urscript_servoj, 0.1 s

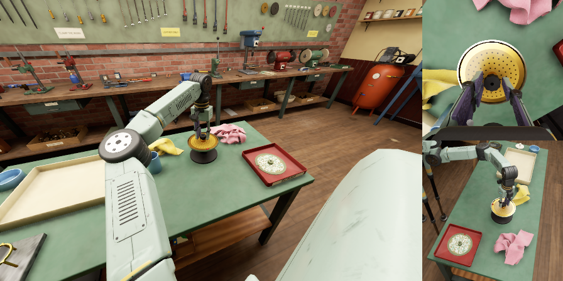R joints 5 103 79 68 81 104 166, 697 -388 129, 0 0 -100, -87 -49 0, 38. Torso joints 591. Base. Camera 224 -55 516, 63 -51 -59, -63 -78 0
servoj([0.0788, 1.8025, 1.3859, 1.1794, 1.4181, 1.8233, 2.8988])
rq_move(174)
set_torso([0.591])
set_base([0.000, 0.000, 0.0000])

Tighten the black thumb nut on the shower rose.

servoj([0.0770, 1.8158, 1.4058, 1.1789, 1.4004, 1.8088, 2.4559])
